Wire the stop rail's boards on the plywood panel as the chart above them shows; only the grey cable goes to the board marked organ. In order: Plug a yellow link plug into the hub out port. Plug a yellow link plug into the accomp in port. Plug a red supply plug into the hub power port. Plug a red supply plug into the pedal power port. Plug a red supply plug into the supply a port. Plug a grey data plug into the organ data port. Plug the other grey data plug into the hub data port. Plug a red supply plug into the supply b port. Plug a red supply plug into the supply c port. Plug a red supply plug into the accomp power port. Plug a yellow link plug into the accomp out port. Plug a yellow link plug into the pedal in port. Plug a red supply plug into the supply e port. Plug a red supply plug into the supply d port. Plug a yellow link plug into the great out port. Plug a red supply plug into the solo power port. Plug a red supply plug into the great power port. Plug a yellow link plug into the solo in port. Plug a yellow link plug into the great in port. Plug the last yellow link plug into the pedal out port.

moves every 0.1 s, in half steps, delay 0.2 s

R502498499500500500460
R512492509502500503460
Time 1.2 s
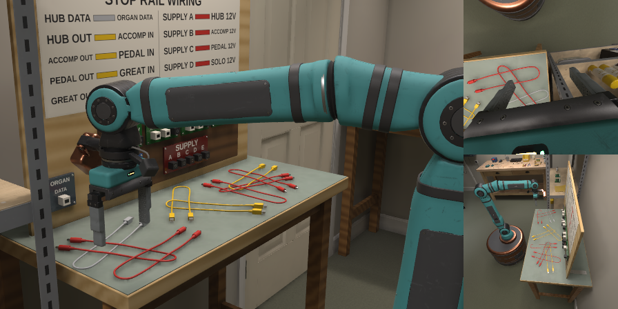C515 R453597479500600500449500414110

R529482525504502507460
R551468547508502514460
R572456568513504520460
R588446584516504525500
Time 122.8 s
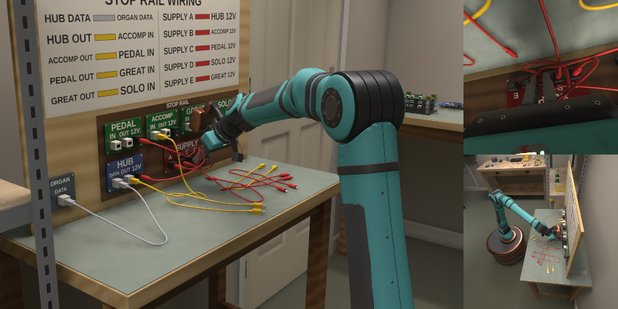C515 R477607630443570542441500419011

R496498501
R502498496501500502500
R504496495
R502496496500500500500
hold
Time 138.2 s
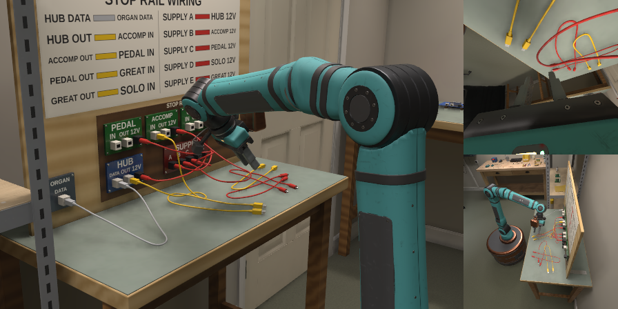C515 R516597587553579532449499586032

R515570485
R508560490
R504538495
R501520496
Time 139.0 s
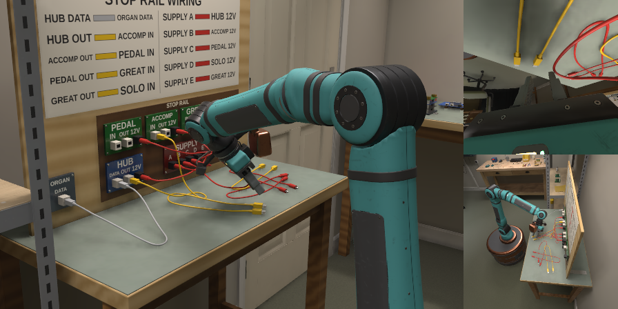C515 R520612583557580520467500594032

R506528502
R508544503
R508550503500498500500
R504544499
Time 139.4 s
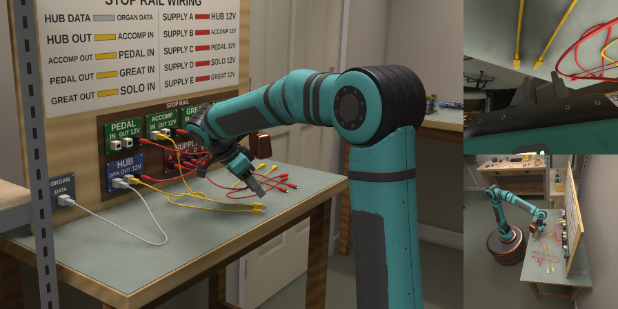C515 R521615583557580520466500594041

R503534499
hold
hold
hold
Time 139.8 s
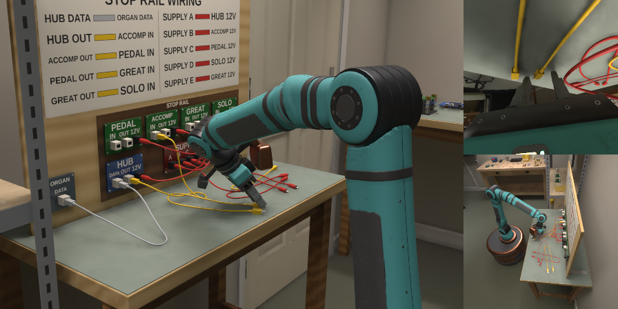C515 R521622584557580520466501594041

hold
R501498496502500501460
hold
hold
hold
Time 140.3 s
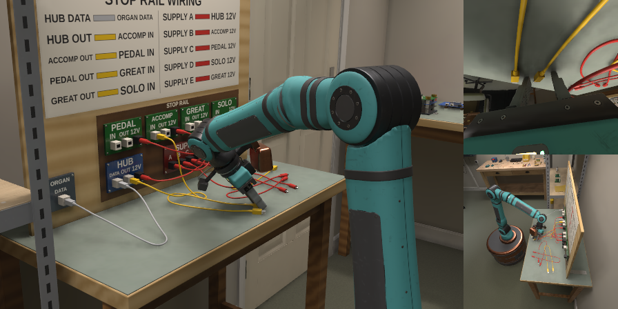C515 R521623584557580521465500594041

hold
hold
R501494498
R499478497
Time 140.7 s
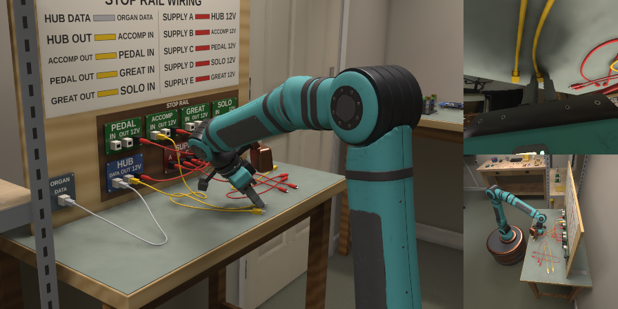C515 R521623584557580521465500594012

R499456497500498500500
R494430498500492500500
R490412498500482500500
R483414500500470500500
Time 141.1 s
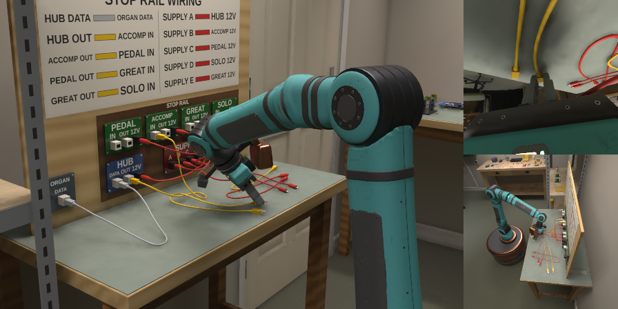C515 R521620584556580521465500594012

R480426503500458500500
R477438503500452500500
R475444505500448500500
R471448506501448498500
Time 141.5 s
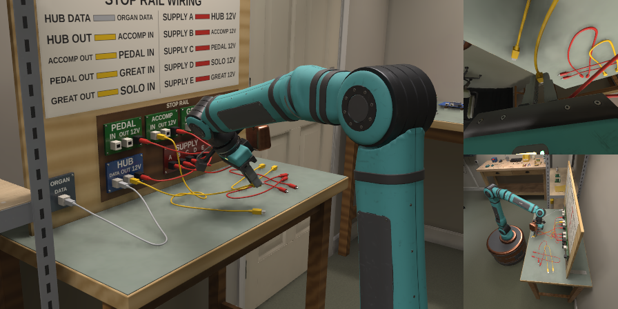C515 R519607584552580530451500587012

R468448507503448500500
R468450507503446500500
R468450508501446501500
R466450507501446501500
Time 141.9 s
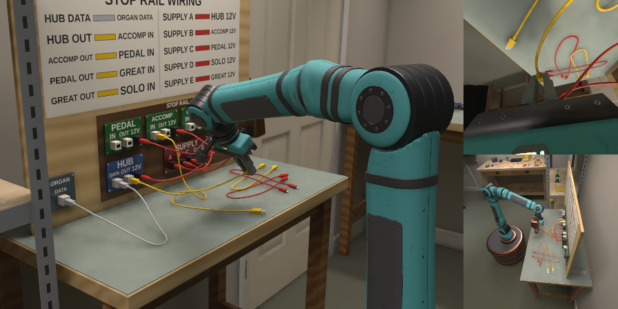C515 R514600586543580543429501570012

R465452507500448500500
R462452509502448499500
R463454508502448499500
R460456509503446501500
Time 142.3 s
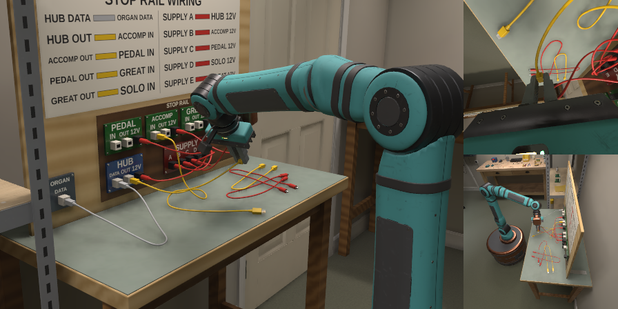C515 R509593587529580553412501547012

R459456510501446502500
R457456510501446502500
R456458513500448502500
R454462514502448500500
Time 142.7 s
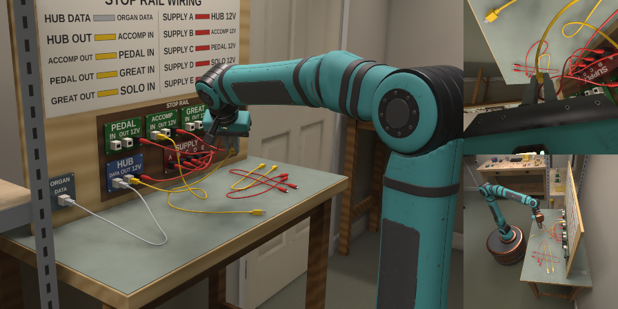C515 R502586589513579560402501521012

R453464515502448500500
R453470518502446500500
R449472518502446502500
R448476519502446502500
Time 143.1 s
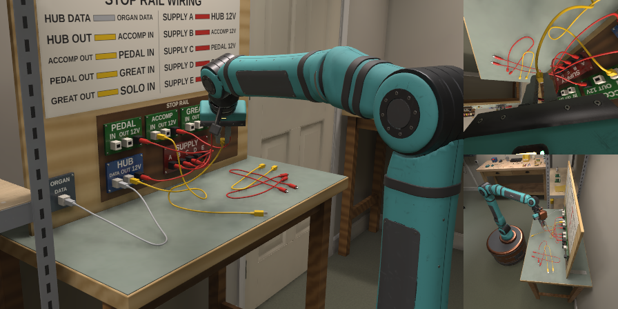C515 R495581591496579561400501493012

R448480519502448502500
R449486522502448500500
R448490523502448501500
R447496524500446500500
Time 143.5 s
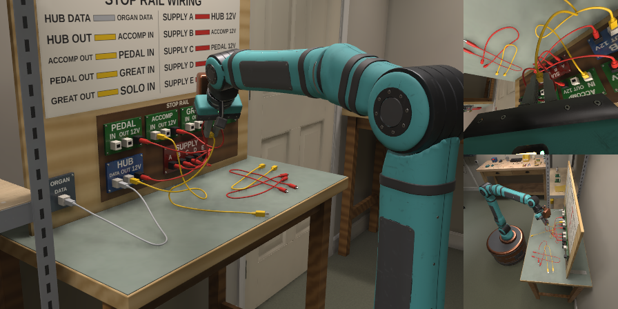C515 R487578595479579558406501465012

R448500524500446500500
R450502522501446503500
R451508522501448503500
R449510523500454503500
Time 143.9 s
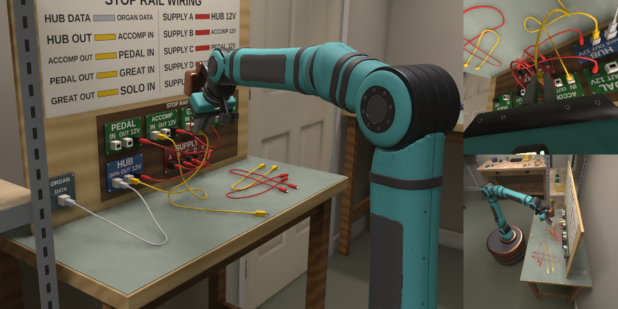C515 R479578599464579550420501440012

R449516526501462501500
R453516526501474501500
R462516523
R476510514
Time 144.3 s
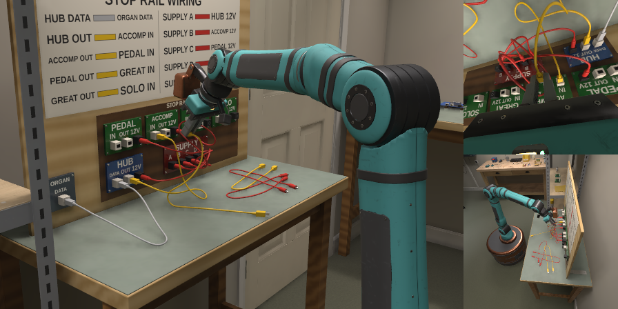C515 R471580603453578540436501423012

hold
R496500501
hold
hold
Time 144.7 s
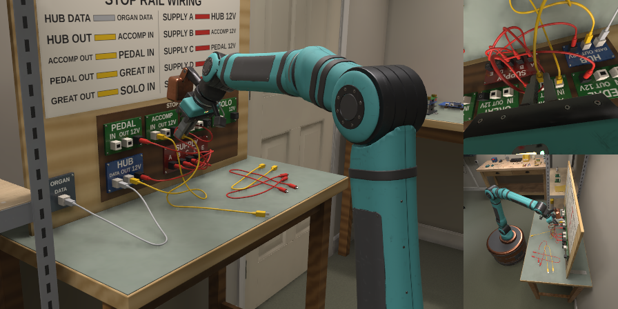C515 R467582606451578538439501420012

R516490485
R532484473499500498500
R547478462493500490500
R551478458487500483500
R547484462478500471500
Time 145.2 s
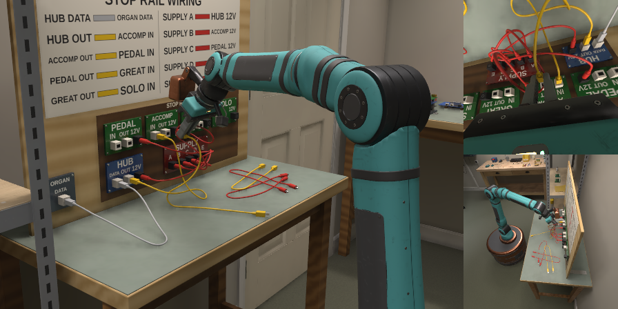C515 R470581604451578538439500420012

R540488467473500465500
R535492471470500460500
R534492472469500459500
R534492472467502457500
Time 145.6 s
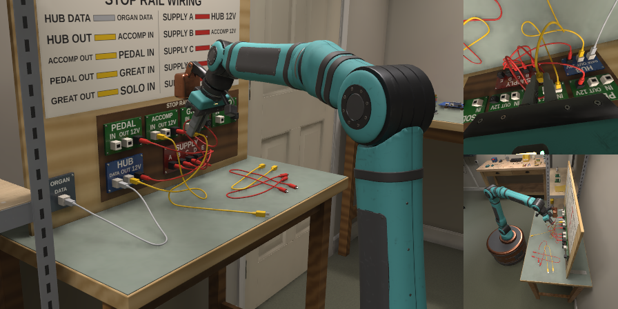C515 R476579598462588529440500420012

R537490472467502457500
R537488472467502457500
R535488473467500457500
R532488473468500459500
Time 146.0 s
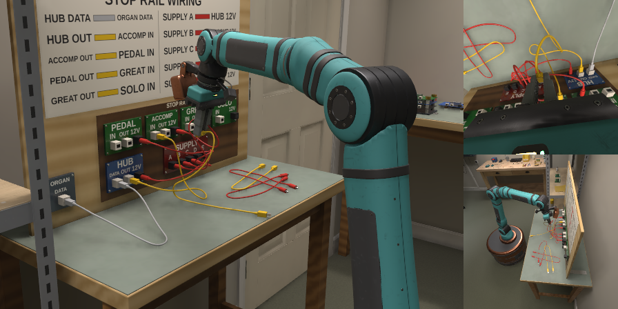C515 R482578594483598513439500421012

R531490474471500462500
R527490477475500467500
R521486481479500473500
R508472491
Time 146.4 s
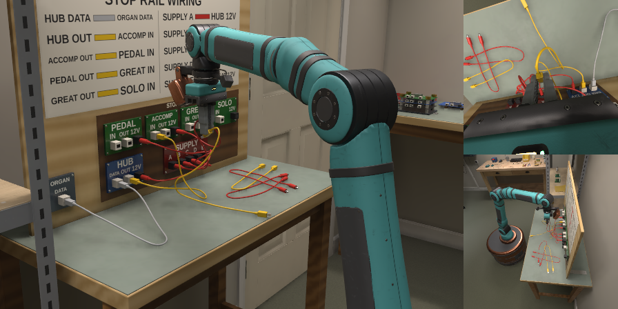C515 R486577591504600497439500421012

R494456502496500495500
R484450509508500511500
R479450511518500524500
R478456514526500533500
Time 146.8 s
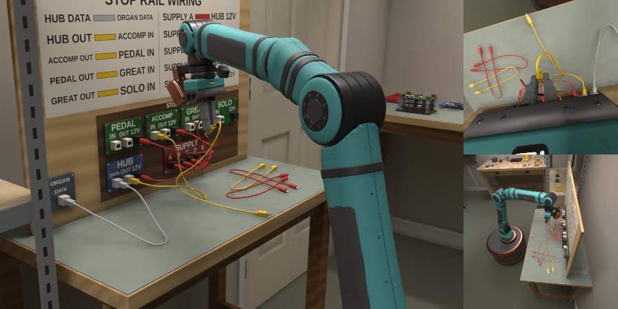C515 R488573590512599491439500421012

R478458514529500538500
R478462514530500540500
R477462515532500541500
R475464517533500540500
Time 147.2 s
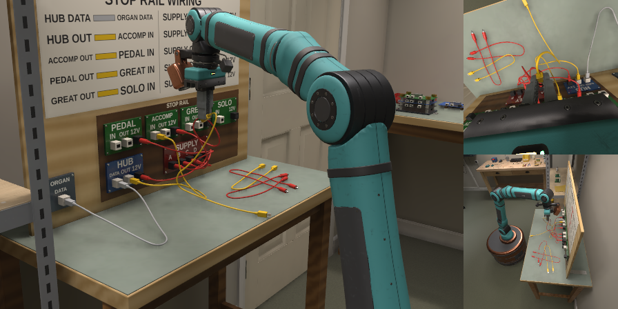C515 R484566592496600503439500420012

R472468519533500540500
R469482521533500540500
R469494521532500541500
R471508522531500541500
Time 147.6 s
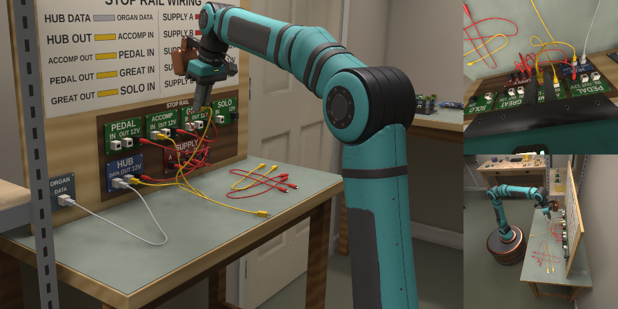C515 R480562595475595519439500420012

R473520521530500540500
R468550524524500532500
R462578526516500521500
R461594527
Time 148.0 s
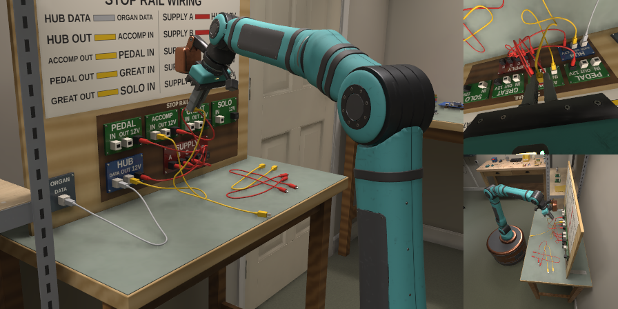C515 R475563599456583533440500420012

R462590526
R470570520
R476550515
hold
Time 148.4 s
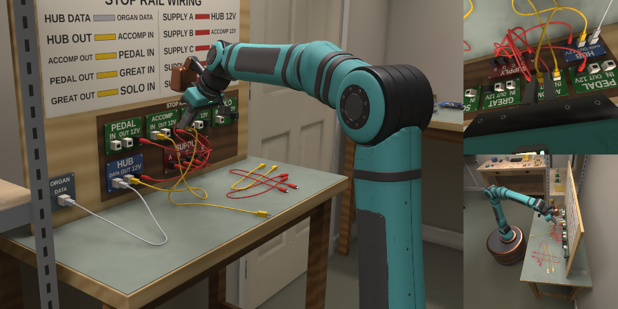C515 R469577604451579537440500420012

R492514503
hold
hold
hold
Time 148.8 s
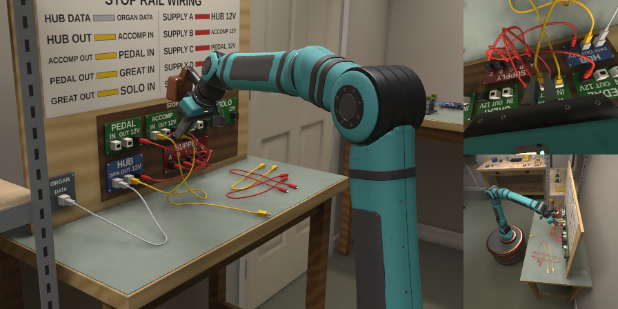C515 R467582606451579537440500420012

hold
R510498493
R519502485
R527504477
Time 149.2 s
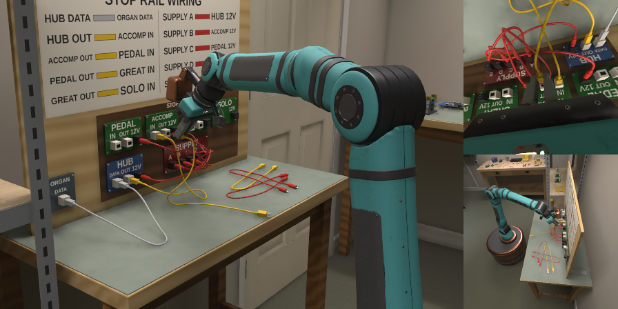C515 R467582605451579537440500420012

R532506473
R529506475
R524506479
R516502485
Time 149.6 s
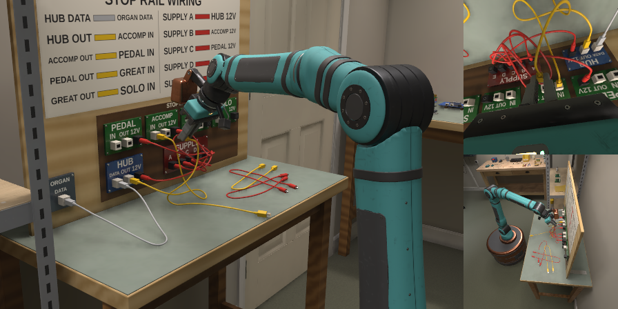C515 R471583603451579538440500420012

hold
hold
hold
hold
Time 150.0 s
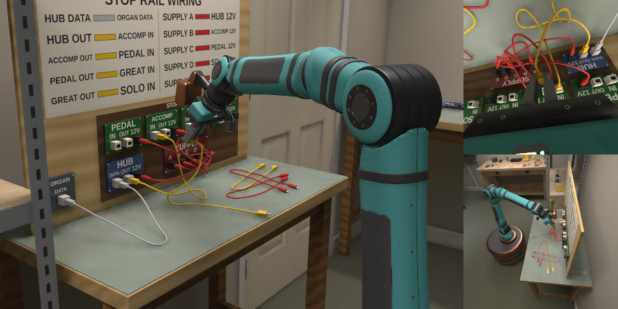C515 R473584601451579537440500420012

R513496488
R530496477
R553496460
R572498446
R585508433495500494500
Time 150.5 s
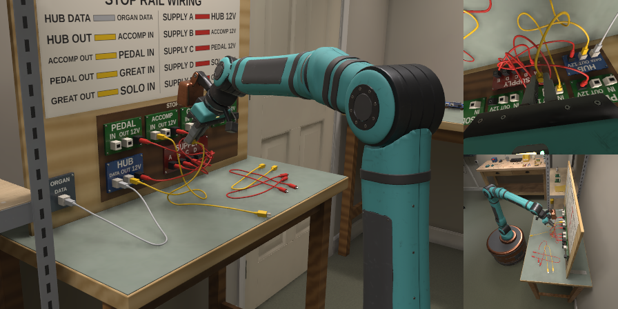C515 R475584599451579537440500420012

R590518427489500486500
R593532424482500476500
R593542424478502471500
R592550423476500468500
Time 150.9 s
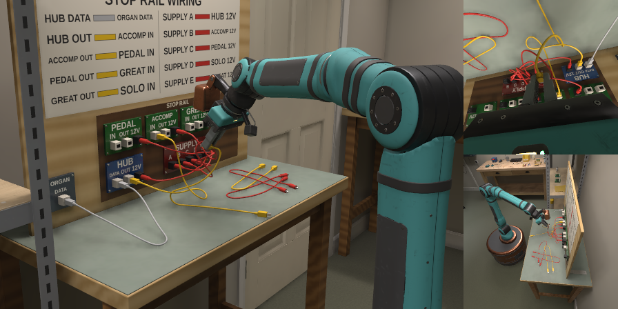C515 R488586590454581535440500420012

R587554423476500468500
R581552428477500470500
R571548438479500473500
R557538449483500478500
